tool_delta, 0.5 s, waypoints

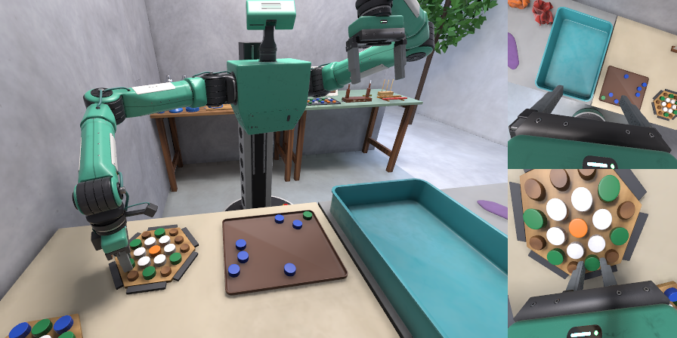R -333 502 405, 0 100 0, 50 0 -86, 29. L 288 83 577, 13 92 -37, -96 3 -27, 110. Base. Camera 1313, 0 50 87, 100 1 0

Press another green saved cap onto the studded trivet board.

R501500496500501500471 L501501501 B500500500
